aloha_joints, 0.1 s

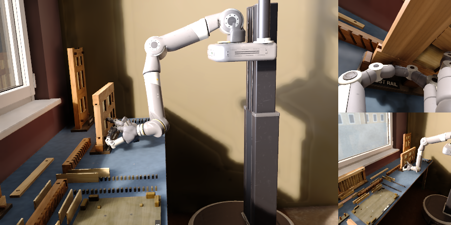R joints 4 102 22 86 43 -107 75, 699 68 65, 95 -23 -22, -11 -88 46, 0, tips 0 -11 154, 30 109 170, 0 7 156, -30 102 173. Torso joints 982. Base. Camera 423 1704 529, -2 -98 -21, -100 3 -4
[0.078, 1.777, 0.382, 1.495, 0.742, -1.864, 1.317, 0.00, 0.000, -0.011, 0.154, 0.030, 0.109, 0.170, 0.000, 0.007, 0.156, -0.030, 0.102, 0.173, 0.982, 0.000, 0.000, 0.000]

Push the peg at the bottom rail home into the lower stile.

[0.083, 1.743, 0.402, 1.575, 0.791, -1.936, 1.340, 0.14, 0.000, -0.024, 0.158, 0.030, 0.121, 0.160, 0.000, 0.021, 0.160, -0.030, 0.121, 0.160, 0.982, 0.000, 0.000, 0.000]
